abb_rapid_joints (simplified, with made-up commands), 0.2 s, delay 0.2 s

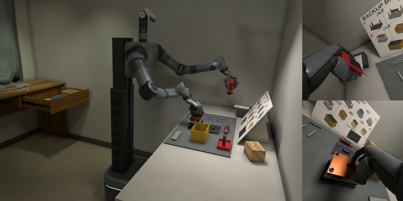R joints 33 42 -75 114 0 -87 102, 491 -79 88, 9 -1 -100, 95 -31 9, 0, tips 16 35 107, 25 55 109, 6 45 63, -14 43 56. L joints 37 41 -26 91 28 -77 40, 694 284 244, 1 2 -100, -99 -16 -2, 36, tips 13 -21 123, 26 -72 125, 6 -74 125, -14 -67 121. Torso joints 690. Base. Camera 654 -1564 613, -31 91 -28, 94 33 3
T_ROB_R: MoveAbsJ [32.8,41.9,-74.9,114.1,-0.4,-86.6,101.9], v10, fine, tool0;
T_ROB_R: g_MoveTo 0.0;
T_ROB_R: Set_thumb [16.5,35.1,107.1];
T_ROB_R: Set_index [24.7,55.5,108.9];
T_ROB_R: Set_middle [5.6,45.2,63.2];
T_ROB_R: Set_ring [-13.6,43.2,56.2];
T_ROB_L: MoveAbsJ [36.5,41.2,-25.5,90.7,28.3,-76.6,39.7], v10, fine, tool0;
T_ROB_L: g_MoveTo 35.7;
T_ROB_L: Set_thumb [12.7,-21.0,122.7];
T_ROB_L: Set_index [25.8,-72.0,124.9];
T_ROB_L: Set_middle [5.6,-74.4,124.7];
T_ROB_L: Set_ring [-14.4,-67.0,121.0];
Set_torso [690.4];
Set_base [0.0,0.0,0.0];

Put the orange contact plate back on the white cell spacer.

T_ROB_R: MoveAbsJ [32.3,41.4,-75.4,112.8,-1.2,-85.6,102.4], v30, fine, tool0;
T_ROB_R: g_MoveTo 0.4;
T_ROB_R: Set_thumb [20.5,50.1,99.1];
T_ROB_R: Set_index [23.7,40.5,98.5];
T_ROB_R: Set_middle [5.6,45.2,63.1];
T_ROB_R: Set_ring [-13.4,43.3,56.2];
T_ROB_L: MoveAbsJ [36.5,41.2,-25.5,90.9,28.3,-76.7,39.7], v10, fine, tool0;
T_ROB_L: g_MoveTo 20.9;
T_ROB_L: Set_thumb [18.3,-52.9,112.8];
T_ROB_L: Set_index [23.9,-52.5,119.6];
T_ROB_L: Set_middle [5.6,-61.3,120.6];
T_ROB_L: Set_ring [-14.6,-66.8,121.0];
